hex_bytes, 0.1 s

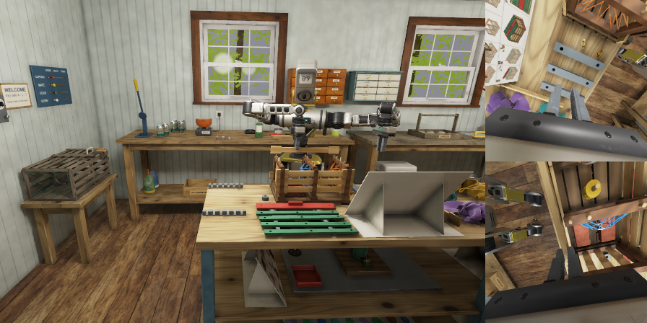R 310 338 1445, 0 100 0, 4 0 -100, 8. L 717 311 1323, 0 100 0, -22 0 98, 19. Base. Camera 1403, 0 28 96, 100 -1 0

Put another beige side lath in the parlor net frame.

7F97F9804800800800FFF800800800800800800D40800800800
